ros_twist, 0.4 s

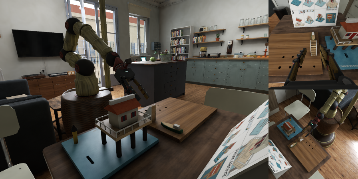R 516 111 868, 77 10 -63, 12 -99 0, 54. Camera 1006 -272 1062, -79 56 -25, 58 81 -3

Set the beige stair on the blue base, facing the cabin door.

twist: {linear: {x: 0.014, y: 0.004, z: -0.032}, angular: {x: 0.00, y: 0.00, z: 0.00}}
gripper: {position: 0.054}
